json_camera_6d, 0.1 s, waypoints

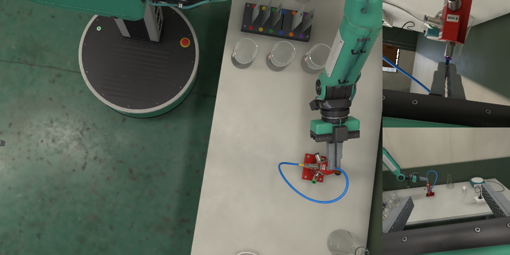R -385 85 708, 97 25 5, -24 95 -19, 110. L 376 96 995, 10 96 28, 99 -10 2, 5. Camera 1169, 0 -10 -99
{"right": {"position": [-0.385, 0.085, 0.708], "rotation": [0.093, -0.172, -0.981, -0.236, 0.953, -0.190], "gripper": 0.110}, "left": {"position": [0.376, 0.096, 0.995], "rotation": [-0.047, -0.273, 0.961, 0.994, -0.104, 0.019], "gripper": 0.005}}

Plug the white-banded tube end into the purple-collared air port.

{"right": {"position": [-0.383, 0.086, 0.708], "rotation": [0.093, -0.173, -0.981, -0.236, 0.953, -0.190], "gripper": 0.110}, "left": {"position": [0.377, 0.097, 1.000], "rotation": [-0.048, -0.281, 0.958, 0.995, -0.097, 0.022], "gripper": 0.000}}
